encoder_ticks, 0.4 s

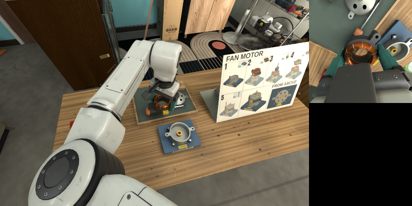R joints -58 72 90 89 -71 -89 12, 818 82 113, 1 0 -100, -68 -73 -1, 84. Torso joints 486. Base. Head -12 56. Camera 512 181 575, 55 -11 -83, -20 -98 0
1391,2864,3071,3061,1235,1030,2181,84,486,0,0,2048,1915,2682

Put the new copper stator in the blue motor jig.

1310,2848,3108,3298,1246,984,2028,74,487,0,0,2048,1916,2682
